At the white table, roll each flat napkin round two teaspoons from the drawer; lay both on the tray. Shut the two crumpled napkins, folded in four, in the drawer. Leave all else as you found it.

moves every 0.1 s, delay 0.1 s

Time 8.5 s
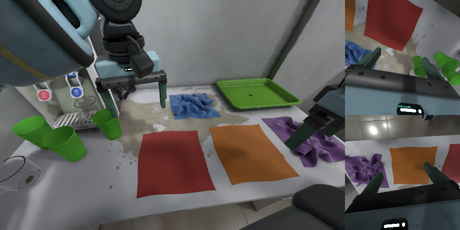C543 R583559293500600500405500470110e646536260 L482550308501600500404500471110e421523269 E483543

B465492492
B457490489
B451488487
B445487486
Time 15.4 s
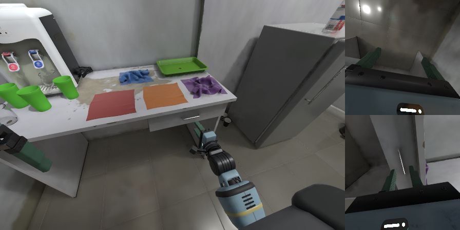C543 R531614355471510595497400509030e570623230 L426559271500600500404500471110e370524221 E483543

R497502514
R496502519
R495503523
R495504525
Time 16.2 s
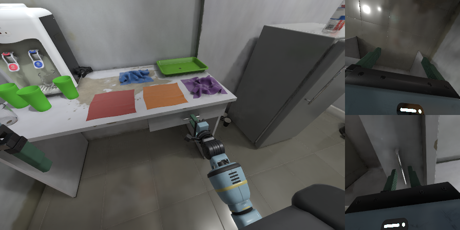C543 R528616372471510595497400509030e566622246 L426559271500600500404500471110e370524221 E483543

R499501505
hold
R500500500
Re503501501
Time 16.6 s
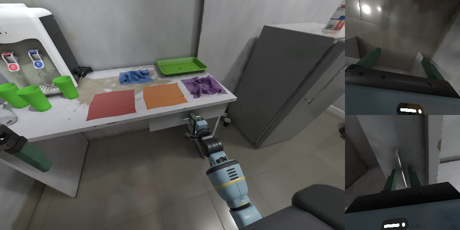C543 R527617373471510595497400509030e565622247 L426559271500600500404500471110e370524221 E483543

hold
hold
R500500500500500501470
hold
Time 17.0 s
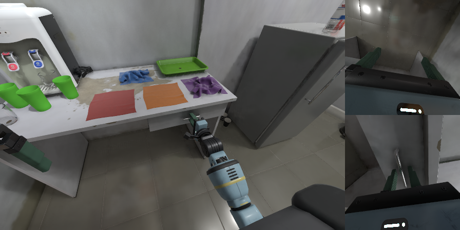C543 R527616373471510595498400509024e566621247 L426558271500600500404500471110e370524221 E483543

hold
hold
R500498500500500500500
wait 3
R500497500
R500496500
hold
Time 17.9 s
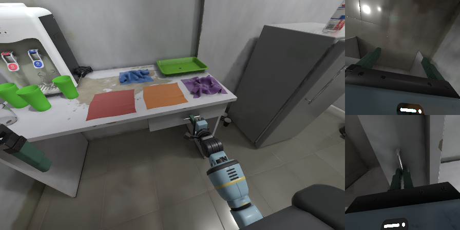C543 R527617373471511595497401510008e566621247 L426558271500600500404500471110e370524221 E483543

hold
R500496499
R501496497
R502496493
R503496489
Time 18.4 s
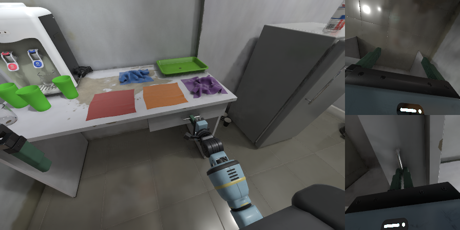C543 R528617372471511595497401511008e567622246 L426558271500600500404500471110e370524221 E483543

R504496485
R505496482
R506496479
R507496478
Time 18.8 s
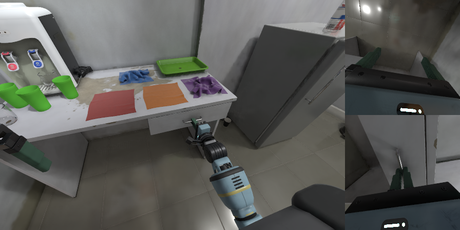C543 R530617364471511595496401511008e569623239 L426558271500600500404500471110e370524221 E483543

R507496478
R507496478
R507496478
R507496478
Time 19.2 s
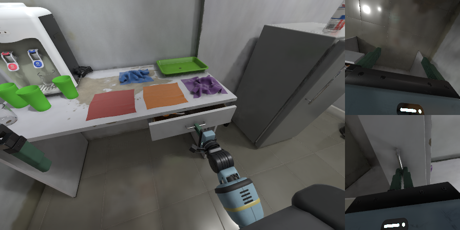C543 R533617355471511595496401511008e571623229 L426558271500600500404500471110e370524221 E483543

R507496478
R507496478
R507496478
R507496478
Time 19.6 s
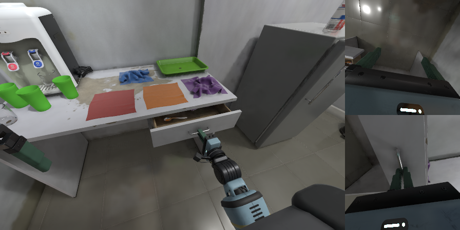C543 R536617345471511595496401511008e574622219 L426558271500600500404500471110e370524221 E483543

R507496478
R507496478
R508497477
R508497477
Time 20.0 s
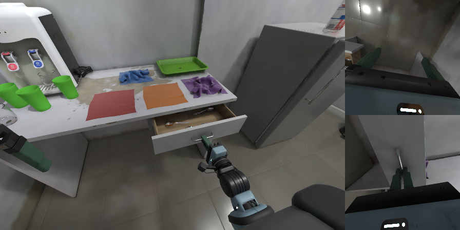C543 R539617335471511595496401511008e577620209 L426558271500600500404500471110e370524221 E483543

R508497478
R507497479
R507497479
R507497479
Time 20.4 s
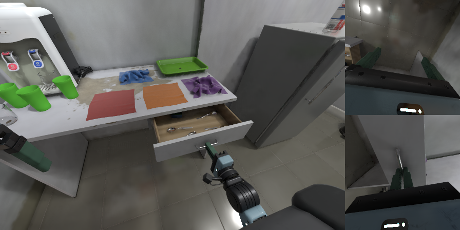C543 R541617326470511595496401510008e580617200 L426558271500600500404500471110e370524221 E483543

R507497481
R506497485
R505497488501501501500
R504497492
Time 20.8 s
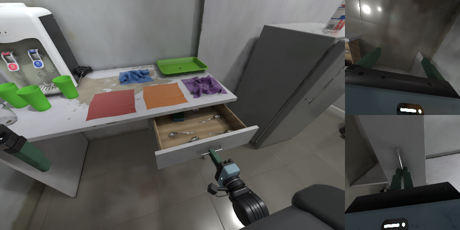C543 R543617319470511595496401510008e582613193 L426558271500600500404500471110e370524221 E483543

R503497495
hold
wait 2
R502497499
R502497498
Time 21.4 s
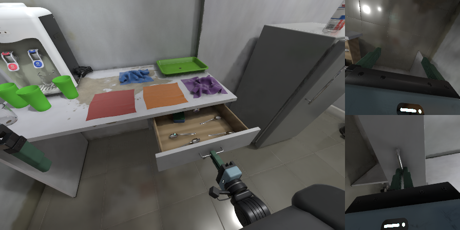C543 R544617318471511595496401510008e582613191 L426558271500600500404500471110e370524221 E483543

R502497496
R503497495
R503497494
R503497494
